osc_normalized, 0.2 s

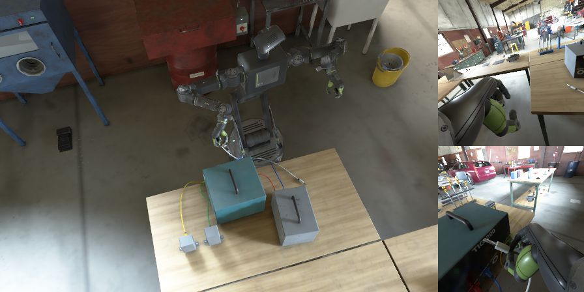R 425 -435 255, 63 11 -77, 16 -99 0, 0, tips 16 35 106, 19 53 109, 7 45 63, -10 43 56, -22 42 51. L 400 300 337, 34 -24 -91, -91 -32 -26, 15, tips 17 -26 107, 17 -68 108, 6 -43 75, -10 -40 67, -21 -39 59. Base. Camera 1434 -721 2040, -49 13 -86, 35 94 -6

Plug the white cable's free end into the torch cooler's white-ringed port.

[0.051, 0.134, 0.001, -0.001, 0.002, 0.047, 0.99, 0.000, 0.000, 0.000, 0.000, 0.000, 0.000, 0.000, 0.000, 0.000, 0.000, 0.000, 0.000, 0.000, 0.000, 0.000, 0.000, 0.000, 0.000, 0.000, 0.000, 0.000, 0.69, 0.000, 0.000, 0.000, 0.000, 0.000, 0.000, 0.000, 0.000, 0.000, 0.000, 0.000, 0.000, 0.000, 0.000, 0.000, 0.020, -0.051, -0.043]
